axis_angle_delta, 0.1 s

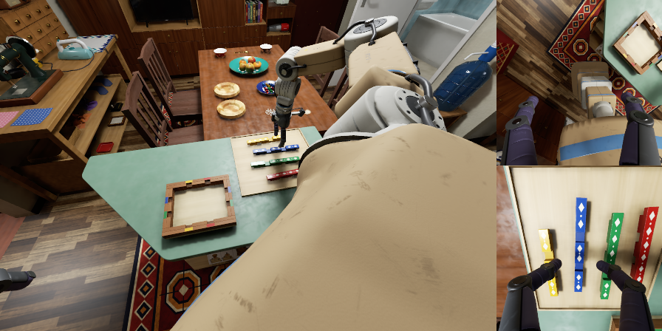R 278 -601 85, 0 0 -100, -69 72 0, 54, tips 0 -36 146, 0 35 147. L 274 134 397, 0 0 -100, 0 -100 0, 126, tips 0 75 146, 0 -74 147. Base. Head -55 52. Camera 60 -65 621, 35 -51 -79, -82 -57 0

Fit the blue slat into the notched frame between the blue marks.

right position: 0.1 0.1 -1.1; rotation: 0.61 0.44 0.66 0.8; gripper: 4.4; thumb: 0.0 0.5 0.0; index: 0.0 -0.5 0.0
left position: 0.0 0.0 0.0; rotation: -0.71 -0.70 -0.05 0.1
base: 0.0 0.0 0.0
head: 0.1 0.0
